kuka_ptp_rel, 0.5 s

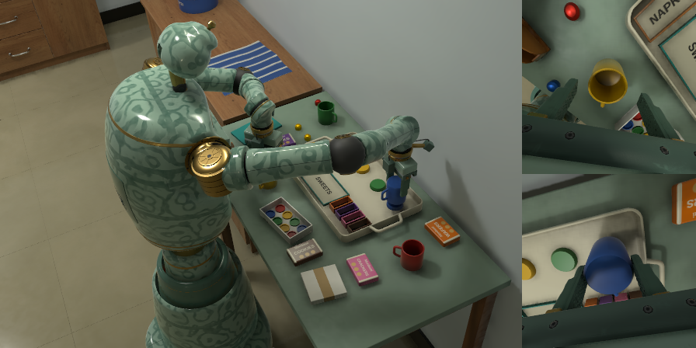R joints 111 32 -126 70 -91 78 9, 599 -271 885, 0 1 -100, -1 -100 -1, 60. L joints 72 14 -79 125 122 -139 13, 307 13 896, 0 0 -100, 57 -82 0, 84. Torso joints 285. Base. Camera -180 -1286 2110, 25 70 -67, 90 -42 -10

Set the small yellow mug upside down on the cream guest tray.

R: PTP_REL {A1 -2.06, A2 -0.11, A3 -0.13, A4 0.03, A5 -0.92, A6 -2.29, A7 1.67}
R: GRIP(52.0)
L: PTP_REL {A1 -6.65, A2 0.46, A3 -0.71, A4 -1.56, A5 -7.44, A6 -0.30, A7 -3.58}
